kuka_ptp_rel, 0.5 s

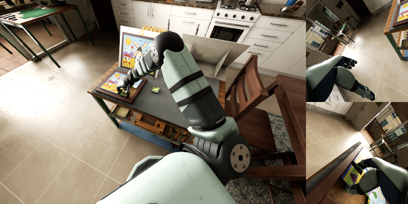R joints 124 -1 5 87 -17 -5 -28, 602 -90 38, 1 1 -100, 80 60 2, 46, tips 14 9 105, 21 67 106, 6 67 106, -8 36 46. L joints 170 63 37 111 75 -9 -42, 453 381 261, 0 0 -100, -99 -15 0, 81, tips 13 10 103, 18 -89 104, 3 -89 105, -11 -90 102. Torso joints 631. Base. Head -30 55. Camera 115 -33 574, 49 -29 -82, -50 -87 0

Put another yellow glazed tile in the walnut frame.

R: PTP_REL {A1 -0.80, A2 3.19, A3 0.87, A4 3.06, A5 -4.38, A6 10.62, A7 -3.68}
R: GRIP(52.7)
R: SET_thumb({thumb_x 0.6, thumb_y -8.9, thumb_z 0.0})
R: SET_index({index_x -0.5, index_y 6.5, index_z 0.2})
R: SET_middle({middle_x 0.0, middle_y 6.6, middle_z 0.2})
L: PTP_REL {A1 0.11, A2 0.25, A3 -0.11, A4 -0.10, A5 0.05, A6 0.04, A7 -0.27}
